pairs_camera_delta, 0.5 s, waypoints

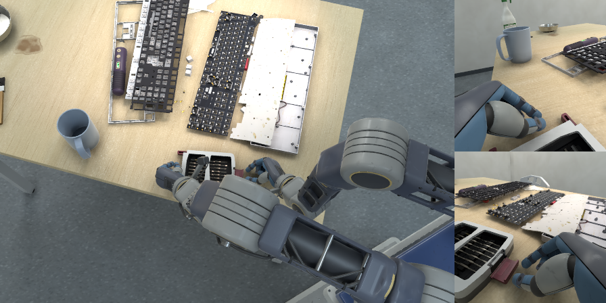R 61 61 1170, -71 23 67, 6 -92 38, 5, tips 13 26 104, 13 51 106, 5 37 62, -9 34 55. L -147 37 1169, 7 -33 94, 99 10 -4, 0, tips 13 -33 105, 14 -44 106, 5 -37 62, -8 -34 55. Camera 1120, 0 -38 -92

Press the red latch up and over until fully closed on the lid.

R: position x=-13 y=+0 z=-3 grip=+1 thumb thumb_x=+0 thumb_y=+0 thumb_z=+0 index index_x=+0 index_y=+0 index_z=+0 middle middle_x=+0 middle_y=+0 middle_z=+0 ring ring_x=+0 ring_y=+0 ring_z=+0 | L: position x=+1 y=+0 z=+0 thumb thumb_x=+0 thumb_y=-6 thumb_z=-2 index index_x=+1 index_y=+7 index_z=-2 middle middle_x=+0 middle_y=+0 middle_z=-4 ring ring_x=+0 ring_y=+0 ring_z=-3
